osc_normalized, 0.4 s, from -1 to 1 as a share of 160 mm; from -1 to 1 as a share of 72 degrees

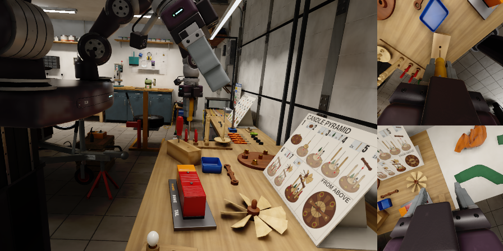R 438 -261 380, 56 -11 -82, -18 -98 0, 70. L 404 331 223, 1 1 -100, -84 -54 -1, 27. Base. Camera 388 -634 386, 1 98 -22, 100 0 5

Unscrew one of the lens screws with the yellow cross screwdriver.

[0.001, 0.003, 0.000, 0.000, 0.000, 0.000, -0.49, 0.073, -0.175, 0.182, 0.026, -0.066, -0.123, 1.00, 0.000, 0.000, 0.000]
